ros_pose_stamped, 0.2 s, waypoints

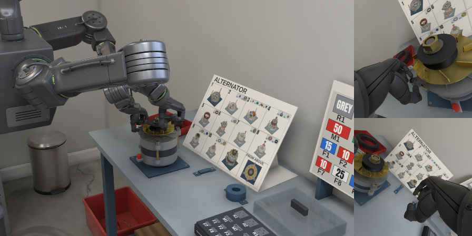R 457 -170 221, 0 0 -100, 98 18 0, 13, tips 14 21 90, 14 57 92, 6 37 62, -8 33 56, -18 33 50. L 456 67 113, 3 -5 -100, -86 -50 0, 13, tips 14 -21 90, 14 -57 92, 5 -36 62, -8 -34 55, -18 -33 48. Base. Camera -136 -1307 795, 44 81 -39, 88 -48 0
right_pose: {position: {x: 0.4570, y: -0.1704, z: 0.2213}, orientation: {x: -0.641, y: -0.768, z: -0.001, w: 0.000}}
right_gripper: {position: 0.0129}
right_thumb: {thumb_x: 0.0140, thumb_y: 0.0213, thumb_z: 0.0903}
right_index: {index_x: 0.0142, index_y: 0.0571, index_z: 0.0916}
right_middle: {middle_x: 0.0056, middle_y: 0.0366, middle_z: 0.0620}
right_ring: {ring_x: -0.0084, ring_y: 0.0334, ring_z: 0.0556}
right_little: {little_x: -0.0181, little_y: 0.0330, little_z: 0.0497}
left_pose: {position: {x: 0.4562, y: 0.0667, z: 0.1126}, orientation: {x: 0.867, y: -0.498, z: 0.024, w: 0.015}}
left_gripper: {position: 0.0131}
left_thumb: {thumb_x: 0.0141, thumb_y: -0.0210, thumb_z: 0.0904}
left_index: {index_x: 0.0143, index_y: -0.0572, index_z: 0.0916}
left_middle: {middle_x: 0.0052, middle_y: -0.0363, middle_z: 0.0617}
left_ring: {ring_x: -0.0082, ring_y: -0.0336, ring_z: 0.0546}
left_little: {little_x: -0.0183, little_y: -0.0328, little_z: 0.0477}
base: {forward: 0.0000, left: 0.0000, turn_left: 0.000}

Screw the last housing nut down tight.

right_pose: {position: {x: 0.4573, y: -0.1708, z: 0.2209}, orientation: {x: -0.640, y: -0.768, z: -0.002, w: 0.002}}
right_thumb: {thumb_x: 0.0142, thumb_y: 0.0211, thumb_z: 0.0908}
right_index: {index_x: 0.0139, index_y: 0.0579, index_z: 0.0916}
right_middle: {middle_x: 0.0057, middle_y: 0.0366, middle_z: 0.0621}
right_ring: {ring_x: -0.0085, ring_y: 0.0334, ring_z: 0.0549}
right_little: {little_x: -0.0184, little_y: 0.0331, little_z: 0.0487}
left_pose: {position: {x: 0.4570, y: 0.0667, z: 0.1134}, orientation: {x: 0.893, y: -0.450, z: 0.024, w: 0.013}}
left_gripper: {position: 0.0132}
left_thumb: {thumb_x: 0.0139, thumb_y: -0.0210, thumb_z: 0.0904}
left_index: {index_x: 0.0139, index_y: -0.0584, index_z: 0.0925}
left_middle: {middle_x: 0.0050, middle_y: -0.0364, middle_z: 0.0627}
left_ring: {ring_x: -0.0081, ring_y: -0.0338, ring_z: 0.0547}
left_little: {little_x: -0.0173, little_y: -0.0328, little_z: 0.0487}
